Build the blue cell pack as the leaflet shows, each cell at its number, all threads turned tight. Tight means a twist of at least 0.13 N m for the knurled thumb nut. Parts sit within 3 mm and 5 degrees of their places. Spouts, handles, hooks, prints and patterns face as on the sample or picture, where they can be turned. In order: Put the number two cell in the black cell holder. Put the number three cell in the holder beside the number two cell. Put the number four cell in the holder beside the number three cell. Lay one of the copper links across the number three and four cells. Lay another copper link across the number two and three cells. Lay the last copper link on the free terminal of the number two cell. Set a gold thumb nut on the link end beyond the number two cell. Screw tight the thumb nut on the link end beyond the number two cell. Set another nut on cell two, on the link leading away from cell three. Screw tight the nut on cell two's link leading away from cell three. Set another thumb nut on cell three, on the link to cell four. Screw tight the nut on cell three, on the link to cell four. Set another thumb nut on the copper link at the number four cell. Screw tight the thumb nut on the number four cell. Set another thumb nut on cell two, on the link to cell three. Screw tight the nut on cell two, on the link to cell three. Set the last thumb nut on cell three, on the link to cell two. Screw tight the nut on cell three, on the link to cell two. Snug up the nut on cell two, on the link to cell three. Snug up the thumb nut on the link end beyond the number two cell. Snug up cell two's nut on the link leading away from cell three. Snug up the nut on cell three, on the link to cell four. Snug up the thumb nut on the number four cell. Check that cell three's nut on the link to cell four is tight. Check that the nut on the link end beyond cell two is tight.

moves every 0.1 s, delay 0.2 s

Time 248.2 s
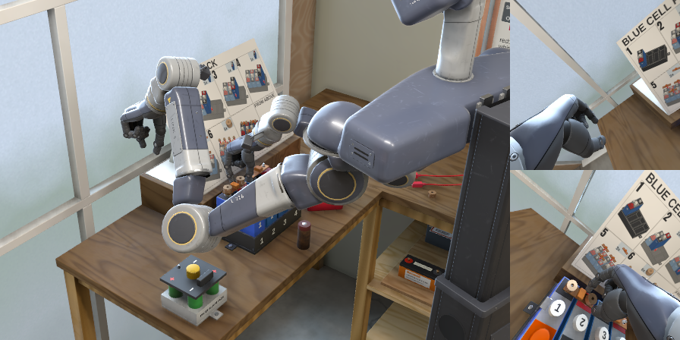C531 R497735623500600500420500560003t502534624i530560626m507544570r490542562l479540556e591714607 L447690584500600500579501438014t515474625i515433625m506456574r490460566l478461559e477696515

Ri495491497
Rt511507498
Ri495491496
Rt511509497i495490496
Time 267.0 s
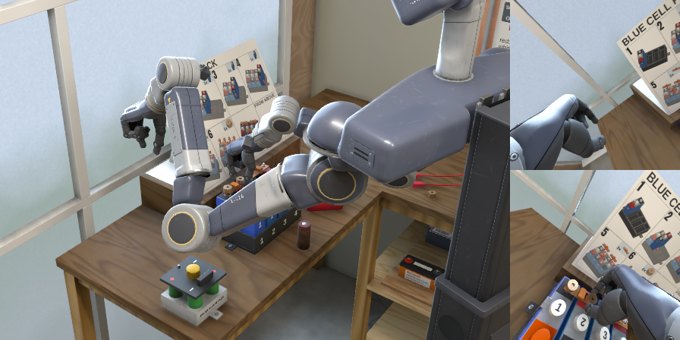C531 R497735622500600500420500560008t516531624i516563626m507544570r490542562l479540556e591715607 L447690584500600500579501438014t515474625i515433625m506456574r490460566l478461559e477696515

Rt486506500i514494500
Rt489508499i510493499
Rt498509499i503492498
Rt506511499i496489497
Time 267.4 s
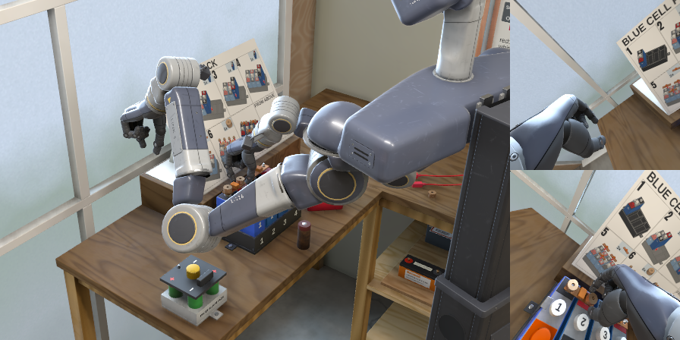C531 R497735622500600500420500560010t506529625i525564626m507544570r490542562l479540556e591715607 L447690584500600500579501438014t515474625i515433625m506456574r490460566l478461559e477696515

Rt510512498i493486496
Rt510507499i494490497
Rt510507499
Rt510507499i495491497
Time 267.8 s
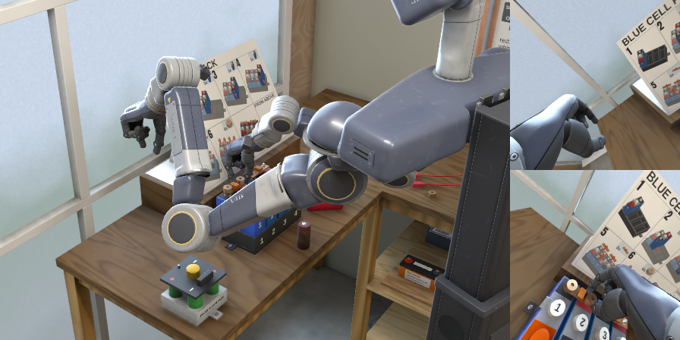C531 R497735623500600500420500560000t504537624i527557625m507544570r490542562l479540556e591715607 L447690584500600500579501438014t515474625i515433625m506456574r490460566l478461559e477696515

Rt511507498i495491496
Rt512508497i495491496
Rt513508497i495490496
Rt513510497i495489496
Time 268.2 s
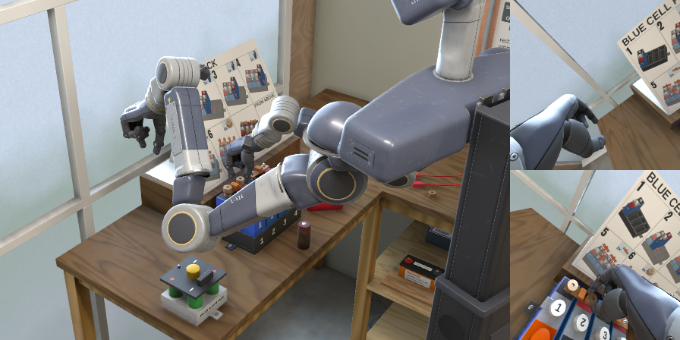C531 R496735622500600500420500560000t505536624i524558626m507544570r490542562l479540556e591715607 L447690584500600500579501438014t515474625i515433625m506456574r490460566l478461559e477696515

hold
Rt512512496
Rt508498500i498501500
Rt507495500i498504500
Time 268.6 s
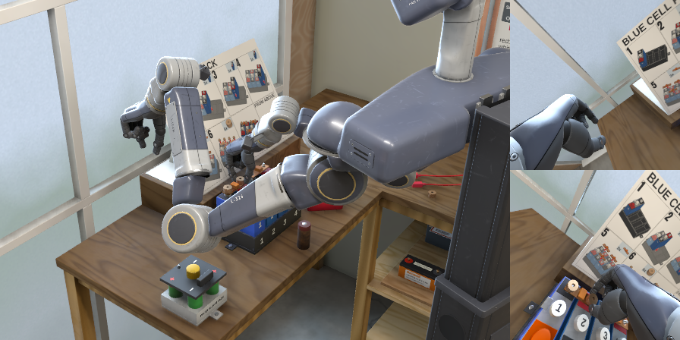C531 R496735622500600500420500560005t509533624i518561626m507544570r490542562l479540556e591715607 L447690584500600500579501438014t515474625i515433625m506456574r490460566l478461559e477696515

Rt505495500i498505500
Rt498497500i502503500
Rt491500500i508500500
Rt486504500i513496500
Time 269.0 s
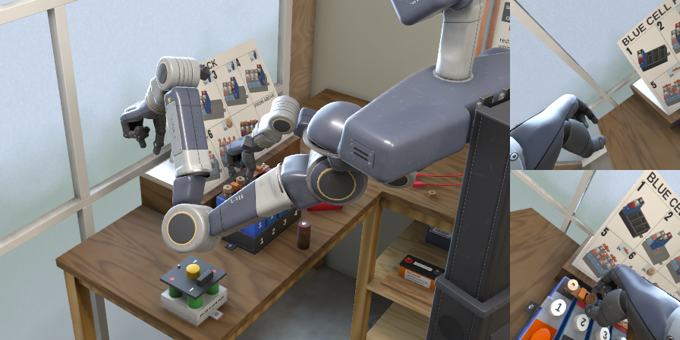C531 R497735622500600500420500560011t516529624i515565626m507544570r490542562l479540556e591715607 L447690584500600500579501438014t515474625i515433625m506456574r490460566l478461559e477696515

Rt487507500i512493500
Rt494508500i506492499
Rt503511499i499490498
Rt509513498i494487496
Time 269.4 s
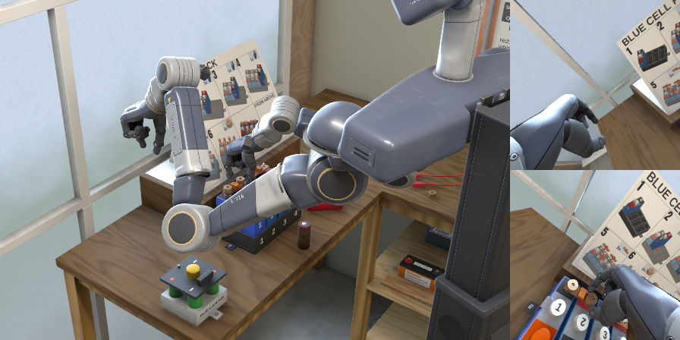C531 R497735622500600500420500560008t504530624i527562626m507544570r490542562l479540556e591715607 L447690584500600500579501438014t515474625i515433625m506456574r490460566l478461559e477696515

Rt511508499i493488496
hold
Rt511506499
Rt511507498i495490496
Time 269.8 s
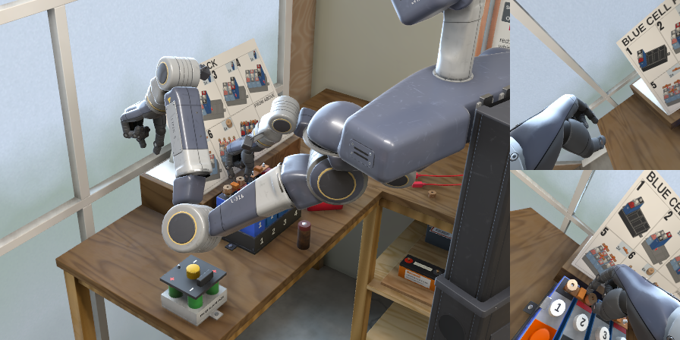C531 R497735623500600500420500560000t504538624i527558626m507544570r490542562l479540556e591715607 L447690584500600500579501438014t515474625i515433625m506456574r490460566l478461559e477696515

Rt512507498i494490496
Rt513508497
Rt513508497i494489496
Rt514509497
hold
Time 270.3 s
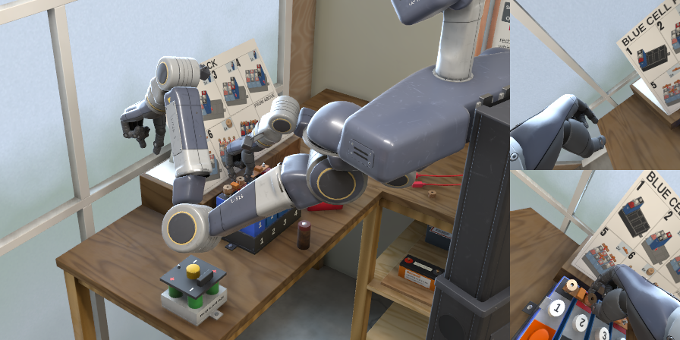C531 R497735623500600500420500560000t506537623i522559626m507544570r490542562l479540556e591715607 L447690584500600500579500438014t515474625i515433625m506456574r490460566l478461559e477696515

Rt510509498
Rt510504499i500493498
Rt510496500i499502499
Rt509492501i498506500
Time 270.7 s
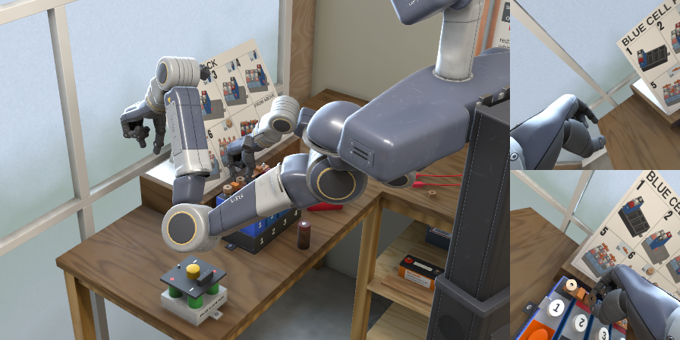C531 R497736623500600500420500560002t507535623i517560626m507544570r490542562l479540556e591715607 L447690584500600500579501438014t515474625i515433625m506456574r490460566l478461559e477696515

hold
hold
Rt500498500i501501500
Rt499499500
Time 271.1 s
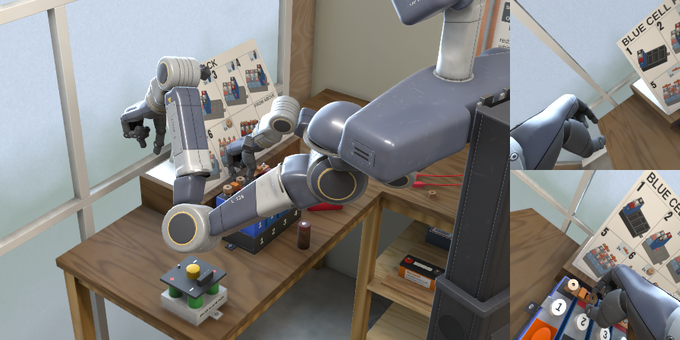C531 R497735622500600500420500560012t516528624i515566626m507544570r490542562l479540556e591715607 L448690584500600500579501438014t515474625i515433625m506456574r490460566l478461559e477696515

Rt500501500i499500500
Rt499500500i499500499m499500502r500500502l500499501
Rr500498504l500500502
Rl500500502
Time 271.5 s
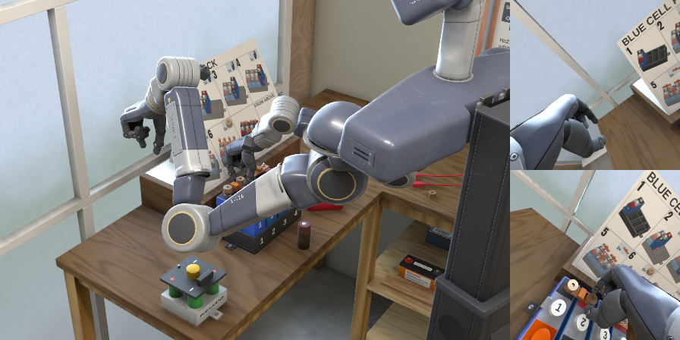C531 R497735622500600500420500560013t516528624i515566626m507544570r490542562l479540556e591715607 L447690584500600500579500438014t515474625i515433625m506456574r490460566l478461559e477696515

R501497500t499497500i500503500m500500502l500500502
R502494500
R502490500
R502486500t500499500m500499501l500499501
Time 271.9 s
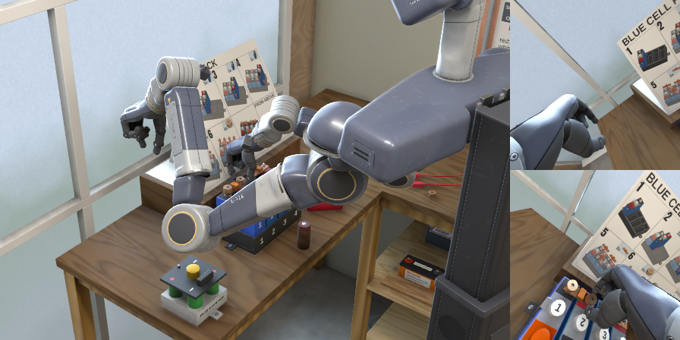C531 R497735622500600500420500560015t515526624i515567625m506544573r490540566l479540558e591714607 L447690584500600500579501438014t515474625i515433625m506456574r490460566l478461559e477696515

R504481503e496492509
R509477510
R518481523500501500500
R526488535500503500500
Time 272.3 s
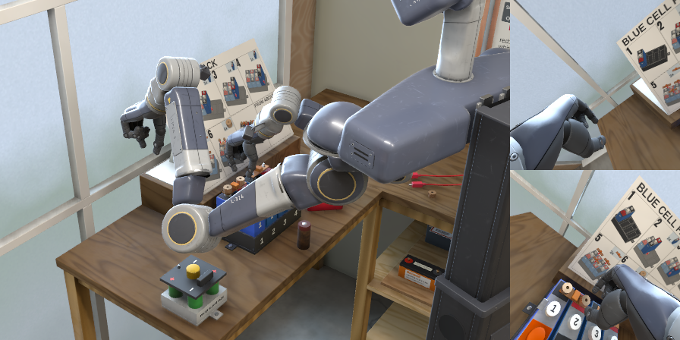C531 R497728624500600500420500560016t515525624i515569625m506544574r490540566l479539559e589713609 L447690584500600500579501438014t515474625i515433625m506456574r490460566l478461559e477696515

R531497542500504500500
R533502543500504500500
R533506543500505500500
R532508543500505500500
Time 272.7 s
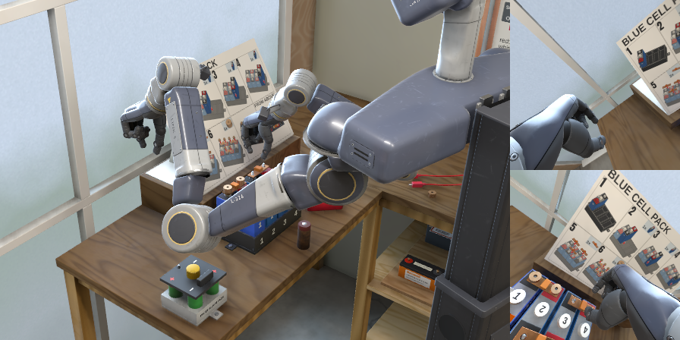C531 R508724639500600500423500563016t515525624i515569625m506544574r490540566l479539559e595713613 L448690584500600500579501438014t515474625i515433625m506456574r490460566l478461559e477696515

R531508543500505500500
R532509543500505500500
R532509543500504500500
R532509542500504500500e516498509
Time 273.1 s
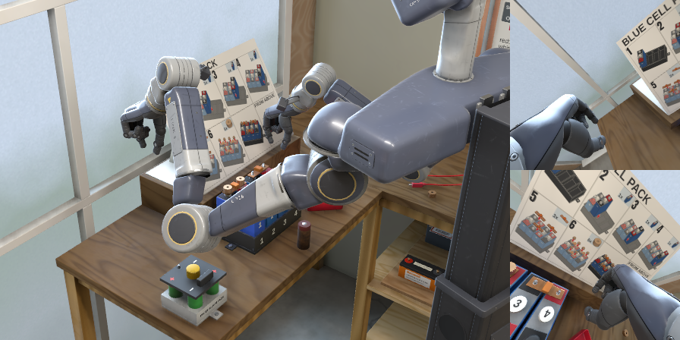C531 R522728658500600500428500569016t515525624i515569625m506544574r490540566l479539559e603715615 L447690584500600500579501438014t515474625i515433625m506456574r490460566l478461559e477696515

R532508542500505500500
R532508543501505500500
R531508543501505500500
R531509542500505500500
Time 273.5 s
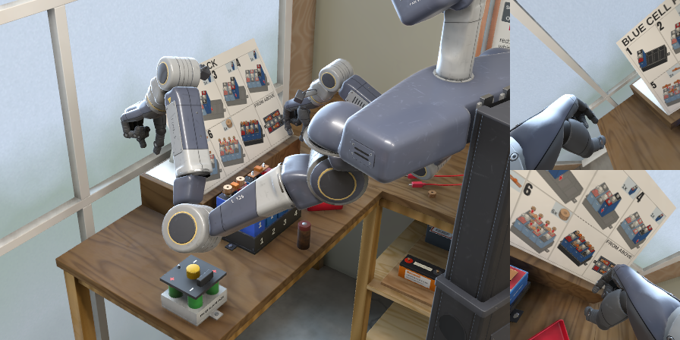C531 R533731674500600499432500573016t515525624i515569625m506544574r490540566l479539559e610715618 L448690584500600500579501438014t515474625i515433625m506456574r490460566l478461559e477696515

R531511541500505500500
R531514541501505500500
R529520539501505500500
R527526536501504500500
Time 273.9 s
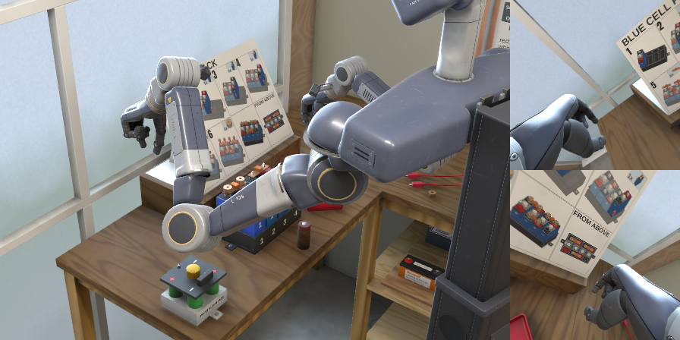C531 R547736693500600499437501578016t515525624i515569625m506544574r490540566l479539559e614713622 L448690584500600500579501438014t515474625i515433625m506456574r490460566l478461559e477696515

R521531528500504500500
R514533518500504500500
R508528509501503500500
R503520502501502500500
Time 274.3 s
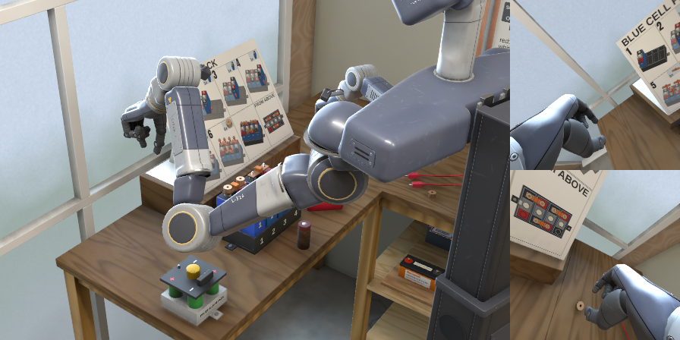C531 R558749710500600499443501582016t515525624i515569625m506544574r490540566l479539559e616710625 L448690584500600500579501438014t515474625i515433625m506456574r490460566l478461559e477696515

R501511499
hold
hold
R500499499
